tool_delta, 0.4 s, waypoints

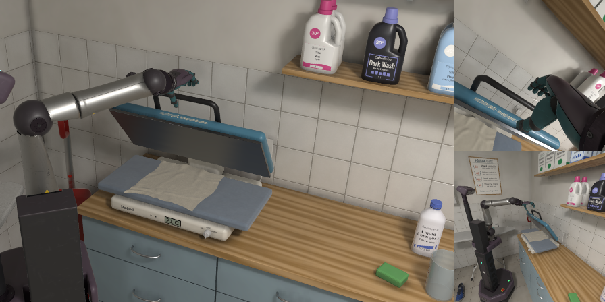R -121 631 1654, 22 82 52, 32 -57 76, 75, tips 15 2 124, 22 91 125, 4 92 125, -13 92 122, -28 93 108. Camera 1134, 2 45 89, 100 -5 0

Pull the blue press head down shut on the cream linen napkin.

R502538551499500500499t500500500i500500500m500500500r500500500l500499500
